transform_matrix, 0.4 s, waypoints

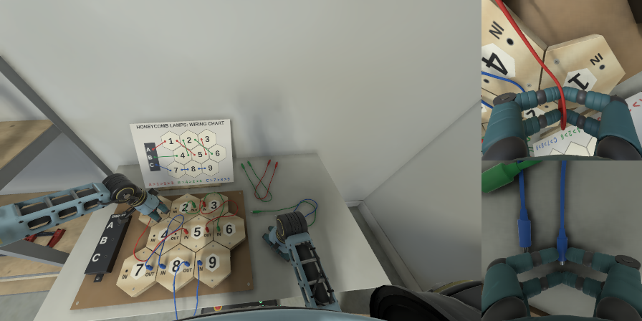R 286 -160 -10, 0 1 -100, -76 -65 -1, 6, tips 18 -11 107, 19 12 106, -19 6 107, -19 -6 107. L 442 290 58, 15 -14 -98, 71 71 1, 0, tips 19 5 108, 19 -6 109, -19 -8 110, -19 9 110. Base. Head -5 48. Camera 130 -4 670, 67 -6 -74, -9 -100 0
right matrix: 0.648 -0.762 -0.002 0.286 -0.762 -0.648 0.013 -0.160 -0.011 -0.007 -1.000 -0.010; gripper: 0.006; thumb: 0.018 -0.011 0.107; index: 0.019 0.012 0.106; middle: -0.019 0.006 0.107; ring: -0.019 -0.006 0.107
left matrix: -0.692 0.706 0.149 0.442 0.693 0.708 -0.137 0.290 -0.202 0.008 -0.979 0.058; gripper: 0.000; thumb: 0.019 0.005 0.108; index: 0.019 -0.006 0.109; middle: -0.019 -0.008 0.110; ring: -0.019 0.009 0.110
base: 0.000 0.000 0.000
head: -0.087 0.837

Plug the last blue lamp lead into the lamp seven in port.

right matrix: 0.648 -0.762 -0.007 0.285 -0.762 -0.648 0.016 -0.161 -0.017 -0.005 -1.000 0.010; gripper: 0.000; thumb: 0.018 -0.003 0.104; index: 0.019 0.001 0.100; middle: -0.019 -0.004 0.100; ring: -0.019 0.004 0.100
left matrix: -0.692 0.706 0.150 0.442 0.693 0.708 -0.138 0.290 -0.204 0.009 -0.979 0.058; gripper: 0.023; thumb: 0.019 0.020 0.109; index: 0.019 -0.020 0.109; middle: -0.019 -0.020 0.110; ring: -0.019 0.021 0.109
